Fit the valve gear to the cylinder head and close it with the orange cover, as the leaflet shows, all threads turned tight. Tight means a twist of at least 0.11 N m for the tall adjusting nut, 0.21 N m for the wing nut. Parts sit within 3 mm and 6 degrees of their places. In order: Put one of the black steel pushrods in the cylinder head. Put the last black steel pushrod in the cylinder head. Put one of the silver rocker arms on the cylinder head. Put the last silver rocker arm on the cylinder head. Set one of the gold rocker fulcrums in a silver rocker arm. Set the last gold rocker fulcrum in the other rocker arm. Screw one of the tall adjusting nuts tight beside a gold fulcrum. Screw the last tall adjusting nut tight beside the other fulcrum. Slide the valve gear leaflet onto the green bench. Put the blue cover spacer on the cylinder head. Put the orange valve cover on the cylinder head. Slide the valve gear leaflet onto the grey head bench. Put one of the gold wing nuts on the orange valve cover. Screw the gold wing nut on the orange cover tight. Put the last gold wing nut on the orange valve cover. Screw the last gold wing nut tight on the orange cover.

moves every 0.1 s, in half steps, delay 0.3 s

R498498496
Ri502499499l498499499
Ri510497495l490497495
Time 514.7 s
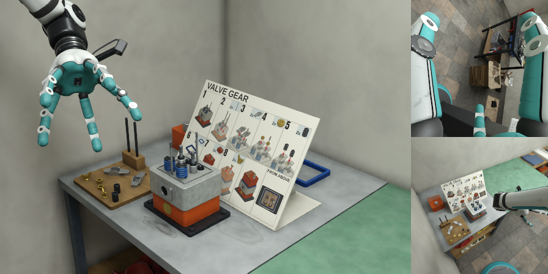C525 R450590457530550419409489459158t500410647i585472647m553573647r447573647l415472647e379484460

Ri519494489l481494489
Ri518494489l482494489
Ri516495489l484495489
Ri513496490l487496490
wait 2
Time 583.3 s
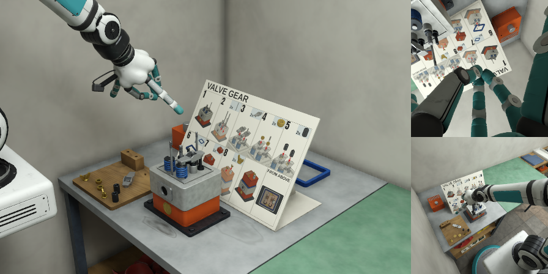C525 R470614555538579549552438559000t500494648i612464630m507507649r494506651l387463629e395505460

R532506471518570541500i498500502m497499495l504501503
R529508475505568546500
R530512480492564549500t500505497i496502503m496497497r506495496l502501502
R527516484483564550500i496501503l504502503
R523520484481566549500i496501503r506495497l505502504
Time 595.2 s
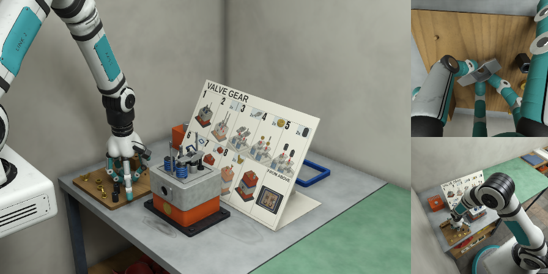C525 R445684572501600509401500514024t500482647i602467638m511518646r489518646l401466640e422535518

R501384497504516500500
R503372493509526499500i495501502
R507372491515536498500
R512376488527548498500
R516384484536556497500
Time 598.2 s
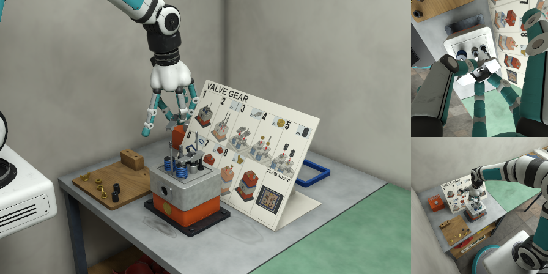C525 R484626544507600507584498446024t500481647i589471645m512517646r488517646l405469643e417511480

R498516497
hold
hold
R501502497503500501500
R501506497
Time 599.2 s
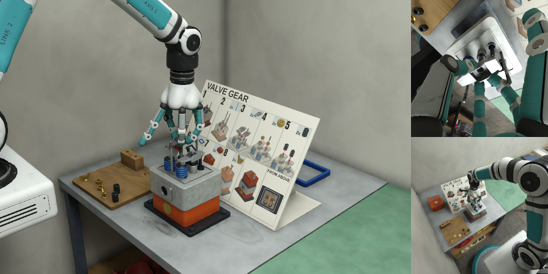C525 R485640543494600496566501425024t500481647i589471645m512517646r488517646l405469643e428518489

R500516496
R498516497
R499514498
R501510497
R501504497m501489496r499490497
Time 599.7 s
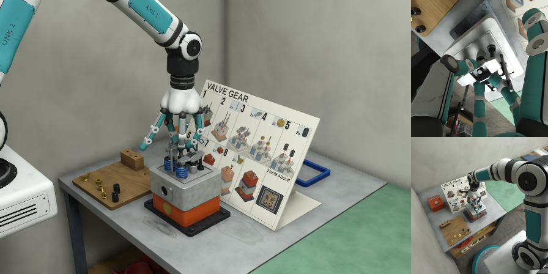C525 R485644543494600496566501425024t500481647i589471645m512517646r488517646l405469643e429520491

hold
R499500498
hold
hold
Rt500511494m499493497r501494497l496499498
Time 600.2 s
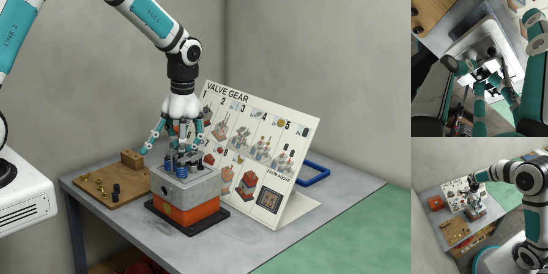C525 R485646543494600496566501425024t500481647i589471645m512517646r488517646l405469643e430520492

Rt500504498m500497499r500497499l499500499
Rt500499500m501500500r499500500l501500500
Rm501500500r499500500l501500501
Rt500499500m501501500r499501500l503501502
Rm501501500r499501500
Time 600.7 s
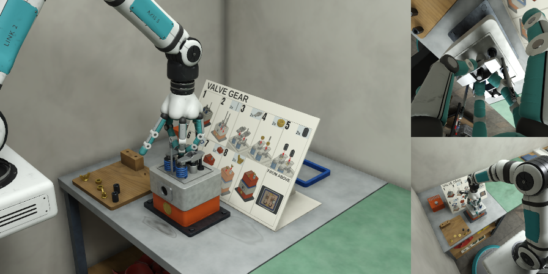C525 R485647543494600496566501425025t500481647i589471645m512517647r488517646l403468642e430521492

Rt500496500i504499498m502502500r497502500l498499499
R500498496t500495499m503503500r497503500
Rt500496500m502502500l496499497
Ri509497495m501501500r499501500l492498495
Rt500501500i512496493r501499500l489497492
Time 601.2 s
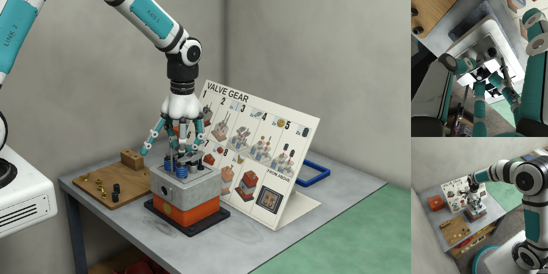C525 R485647543494600496566501425030t500478647i589471645m513519647r487519647l406469644e430521492

Ri513496492r501499500l487496490
Ri511497492
R499490498i510497492l494498495
R499478498l496499496
R501450497
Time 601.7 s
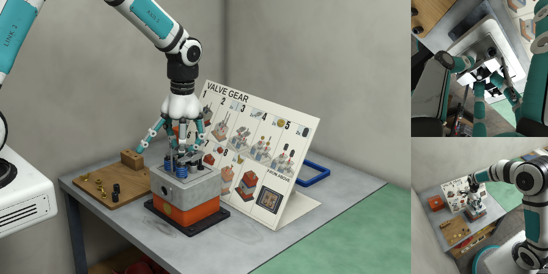C525 R485647543494600496566501425035t500475647i602466638m515521647r485520647l394465635e430520492

R496424498
R478424506501500502500i501500499
R462442514
R471468510
hold
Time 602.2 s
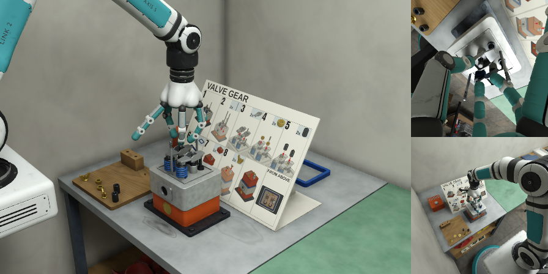C525 R485637543494600496566501425034t500475647i612464630m515521647r485520646l388464630e426517488

hold
R501500497
hold
hold
hold
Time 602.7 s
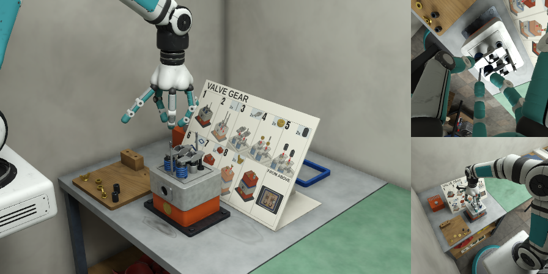C525 R480629546494600496566501425034t500475647i612464629m515521647r485520646l387463629e422514486

R498498497
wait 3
Rt500497501m502502501r498503501
Rt500481505m511515505r489515505
Rt500459505m524534505r475534505
Rt500447501m530542502r469542502
Rt500454495m527538496r473537496
Rt500472494m519525494r482525494
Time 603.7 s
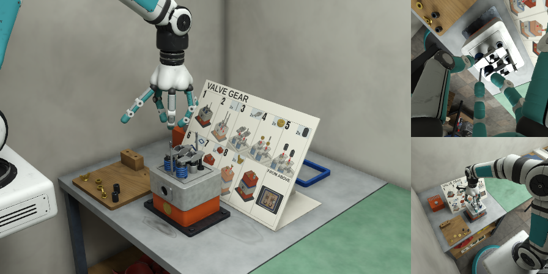C525 R479629546494600496566502425037t500474647i612464629m516521647r485521647l387463629e421514486

Rt500485495m510513495
hold
Rt500497499
hold
Rt500501501
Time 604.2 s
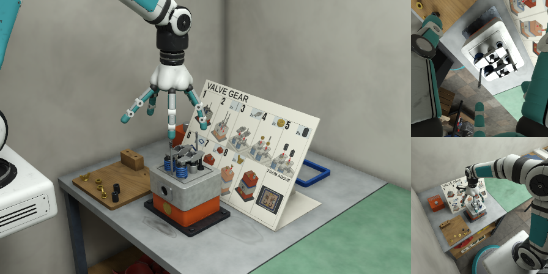C525 R479629546494600496566502425158t500412647i612464629m552571648r449570648l387463629e421514486

R496490498506496494500t500508501m498497500r502498500
R490478499517488482500t500512501m496495500r504495500
R481474500524484474500t500512500m494492500r506492500
R477480500527486472500t500509499m494492499r506491499
R477486504529488471500t500506499m494491499r506492499
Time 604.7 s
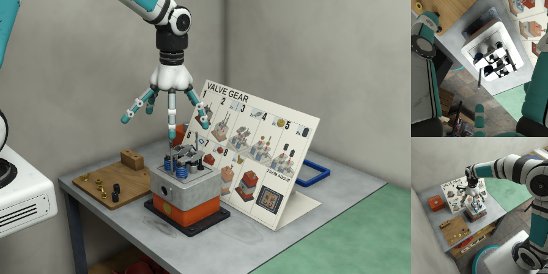C525 R479629546494600497566502425158t500409646i612464629m553573647r448572647l387463629e420514485

R475490506529488471500t500505500m494492500r506492500
R474494507529486471500t500505500m494491500r506492500
R469494507529486471500t500506500m493491500r507491500
R462494511524484474500t500507500m493491500r507490500
R452492517518480480500t500507500m493491500r507490500
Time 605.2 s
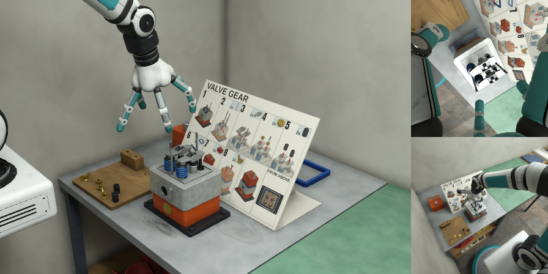C525 R474624548520595524576500435131t500426647i612464629m543559646r457559646l387463629e405507470

R443492522509478488500t500508500m493491500r507490500
R442494523500476493500t500508500m493490500r507490500
R443496525495476496500t500508500m493490500r507490500
R441496526496478498500t500508500m493490498r507490497
R440498524498478497500t500509500m493490494r507490493
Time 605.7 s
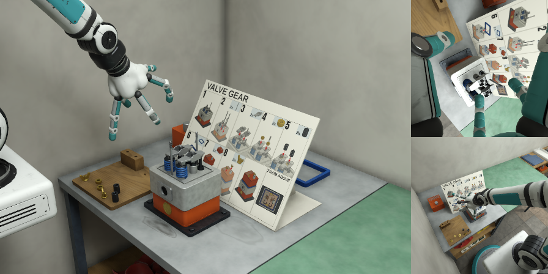C525 R463622553533582546586494449103t500436647i612464629m534547647r467546647l387463629e396505461

R442500523498476497500t500510500m493491491r507491490
R443504525499476498500t500511500m494491489r506491489
R443510525499476498500t500511496m494492491r502497494
R444518524493478500500t500511492m498497495r502497496
R450526521483478503500t500511488m498497498r502497498
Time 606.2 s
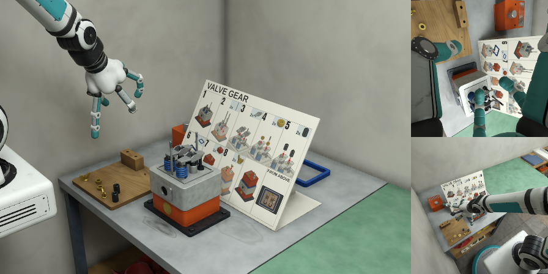C525 R446621561526583550594488469070t500449647i612464629m523532642r478531641l387463629e394505459

R459532520475480506500t500511489
R466536518467484508500t500507497m498498499r500500499
R473544514462486511500t500502501i497501503m497496498r502498498l503501503
R477552512462486511500t500497501i501500500m499500500r501499500l500499500
R483556510468488510500t500501497l499500500
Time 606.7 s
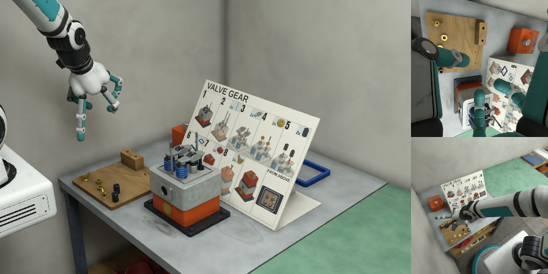C525 R432628567515588544599487491047t500466636i612464629m518524633r482525633l387463629e397506467

R486560508474490507500t500500498m500501500r500499500l499500499
R489562504478492506500t500504497i498500501m498497498r502497498l502501502
R492562502483494506500t500502499i501499499m501500500r500501500l500500499
R496560500488494503500t500501499i501499499m500499500r501499500l498499498
R496560500491494501500t500501500m502502501r499501501l496499496
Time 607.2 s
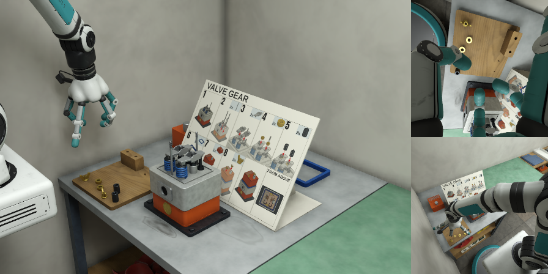C525 R425643571504599514600495506043t500469634i612464630m516523633r483523633l387463629e403511490

R495562499494496501500i502499498r499501501l497499497
R497562499497496502500l497499497
R499562498497496502500i501500499
R499562498
R499548498
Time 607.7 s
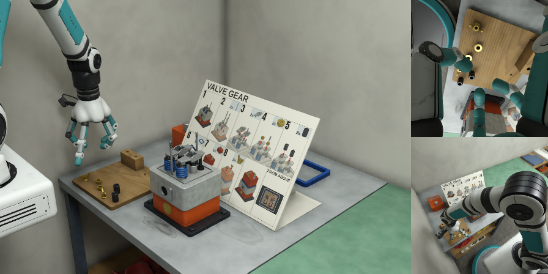C525 R424661571501600502599499512041t500471633i612463630m517523632r483523632l389464631e406520506

R500520496
R500502496
hold
hold
R499526498t500504500m498497500r502497500l499499499
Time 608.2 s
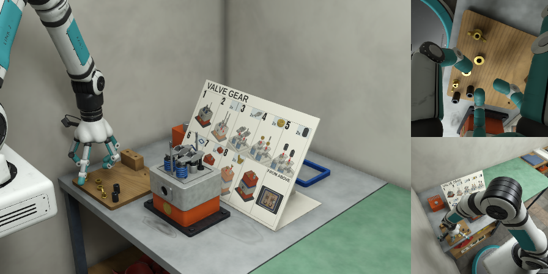C525 R423675571500600500599500514042t500471633i611464631m517524632r483523633l389464631e409528515

R497554499t500505500m497496500r503496500
R497560499t500505500r503496500
R499548498t500504500m497496500r503496500l499500499
R501532497t500504500m497496500r503496500
R501516497t500504500m497496500r503496500
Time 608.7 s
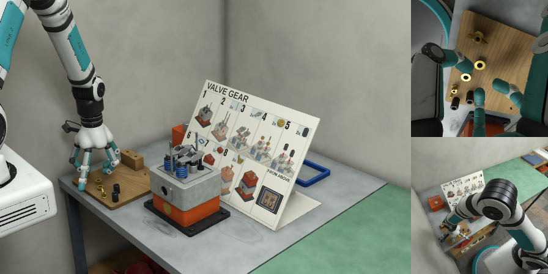C525 R423681571500600500599500514037t500474633i611464631m516522632r484522633l388463630e410532519

R501504497t500504500m497496500r503496500
Rt500504500m497496500r503496500
Rt500504500m497496500r503496500
Rt500505500m497496500r503496500
Rt500505500m497496500r503496500
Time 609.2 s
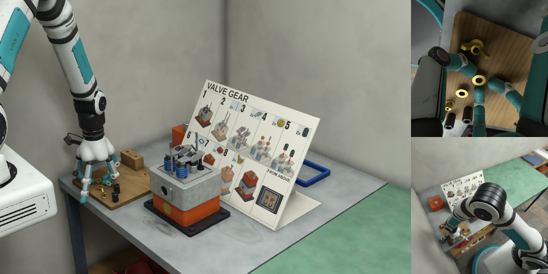C525 R423689572500600500599500514024t500480633i611464631m512516633r488517633l389464631e411537524

R498500497t500501500m499498500r503496500
Rt500501498i501500499m499499498r501499498
R498502497t500503497i499500501m498497497r502497497l501500501
Rt500504497i495502504l505502504
Ri493502506l507502506
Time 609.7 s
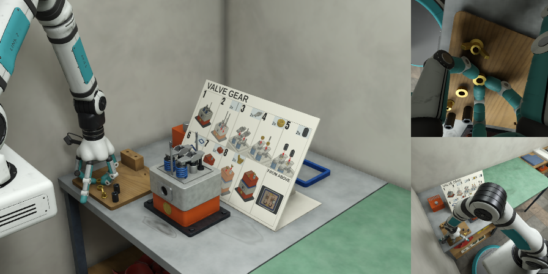C525 R423689572500600500599500514015t500485633i611464631m509513633r490513633l389464631e411537523

Ri493502506l507502506
Ri494502505l506502505
R498496497i495502504
R498476497
R501446497
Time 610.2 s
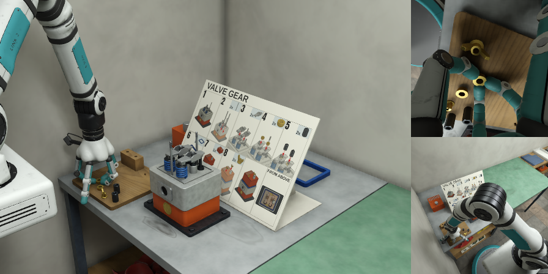C525 R423689572500600500599500514015t500485632i605466636m509513632r491513632l395466636e411537524

R502410496502500499500
R502382496505500497500l501501501
R505372492516500495500
R512374488524500493500
R522388482535500488500
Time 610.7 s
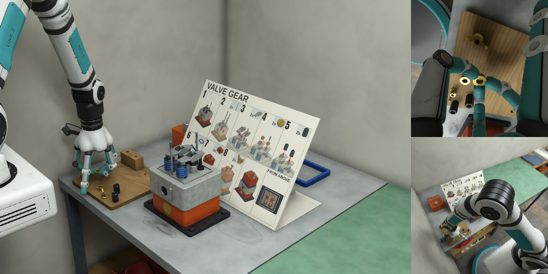C525 R423678572500600501599500514015t500485632i600468640m509512632r491513632l399467639e409529517

R530400480545500485500
R546412472544502483500
R571424462534504482500
R594446455519504481500
R610470450502504485500
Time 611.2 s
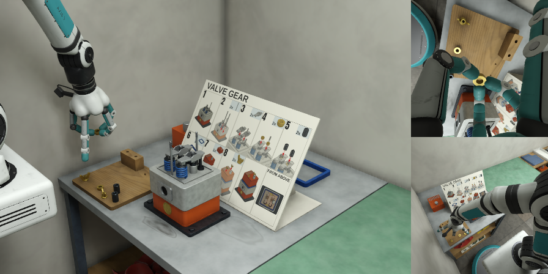C525 R428646569509595528598487512015t500485632i600468640m509512632r491513632l400468640e402510486

R616488449494506487500
R618498448492506486500
R617502446489506490500
R615504447484506496500
R600504456473504509500
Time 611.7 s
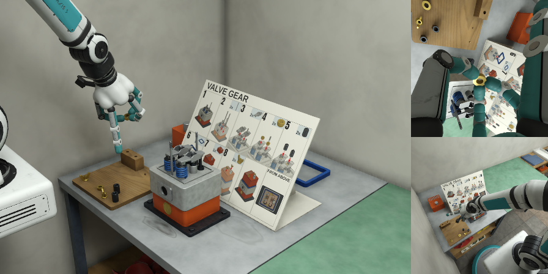C525 R450633559523588542596472506015t500485632i600468640m509512632r491513632l400468640e401506470

R571502471461502528500
R551502481455502538500
R535530488461502535500
R521564492473502525500
R510554494485502514500
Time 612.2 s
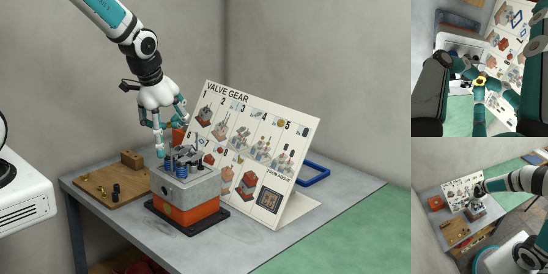C525 R480634546520596522597478508015t500485632i600468640m509512632r491513632l400468640e412509476

R502520496
hold
hold
R499504498
R500510500
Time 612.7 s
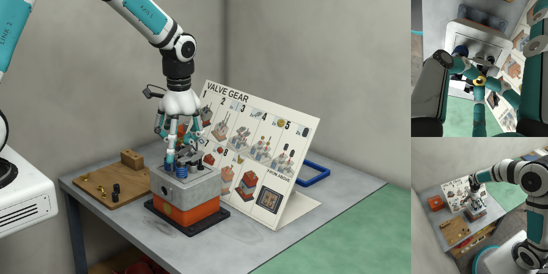C525 R486644543500600500600500509015t500485632i600468640m509512632r491513632l400468640e427518489

R499512498
R499508498
R501504497
R500504496
hold
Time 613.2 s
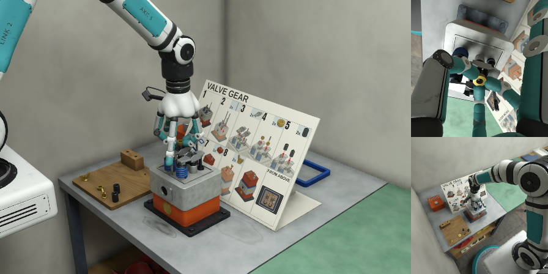C525 R485646544500600500600500509015t500485632i600468640m509512632r491513632l400468640e428518490

hold
R499498498
hold
Rt500502498m498498498r502498498
Rt500501500m499499500r501499500
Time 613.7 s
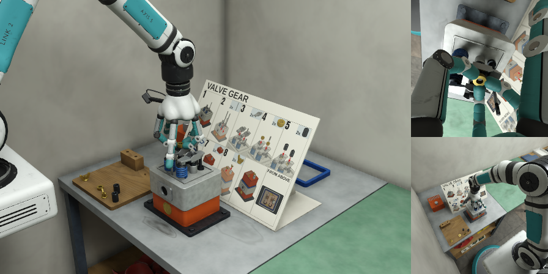C525 R485647543500600500600500509015t500485632i600468640m509512632r491513632l400468640e428519490

Rt500499500m500501500r500501500
Rm501501500r499501500
Rt500499500
Rt500499500m501501500r499501500
Rt500497500m502503500r498503500
Rt500493500i504499497m504505500r496505500l496498497
Rt500490500i508497493m506508500r495508500l492497493
